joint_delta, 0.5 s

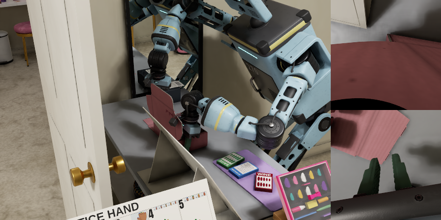R joints 155 3 -148 87 135 -52 -4, 559 -117 96, 3 -10 -99, 79 -60 8, 21. L joints 83 35 -55 101 52 -100 58, 550 204 20, 18 2 -98, 12 -99 0, 16. Torso joints 351. Base. Camera 1030 1490 875, -27 -85 -44, -95 32 -3

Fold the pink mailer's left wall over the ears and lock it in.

R479506499500453497737488 L503496503484515491491491
